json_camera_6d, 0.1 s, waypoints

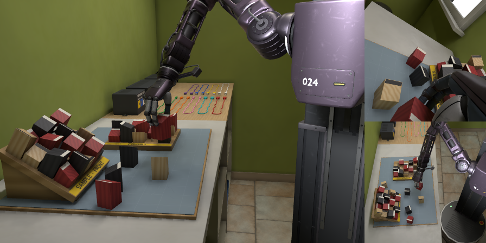R -62 -4 974, 2 97 24, -63 20 -75, 34, tips 13 16 104, 21 62 105, 6 62 105, -9 35 48, -18 35 43. Base. Camera 393, -2 -97 -25
{"arm": {"position": [-0.062, -0.004, 0.974], "rotation": [0.780, 0.134, -0.611, -0.625, 0.200, -0.754], "gripper": 0.034, "thumb": [0.013, 0.016, 0.104], "index": [0.021, 0.062, 0.105], "middle": [0.006, 0.062, 0.105], "ring": [-0.009, 0.035, 0.048], "little": [-0.018, 0.035, 0.043]}, "base": [0.000, 0.000, 0.000]}

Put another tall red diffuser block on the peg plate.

{"arm": {"position": [-0.095, -0.038, 1.109], "rotation": [0.129, 0.244, -0.961, -0.991, 0.050, -0.120], "gripper": 0.020, "thumb": [0.016, 0.046, 0.094], "index": [0.019, 0.045, 0.101], "middle": [0.005, 0.046, 0.099], "ring": [-0.009, 0.035, 0.047], "little": [-0.018, 0.034, 0.044]}, "base": [0.001, 0.000, -0.001]}
